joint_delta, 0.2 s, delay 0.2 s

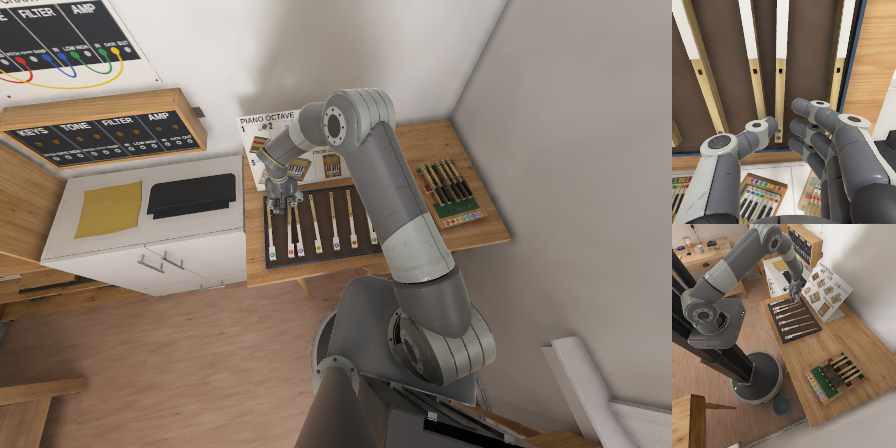R joints -36 61 22 85 -39 44 -53, 447 493 55, -1 5 -100, -34 94 5, 16, tips 0 -20 176, 30 18 178, 0 19 178, -30 19 178. Torso joints 910. Base. Camera 0 172 918, 42 11 -90, 25 -97 0

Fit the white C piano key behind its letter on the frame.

R498510497496499491504499t500500500i500500500m500500500r500500500 B500500500
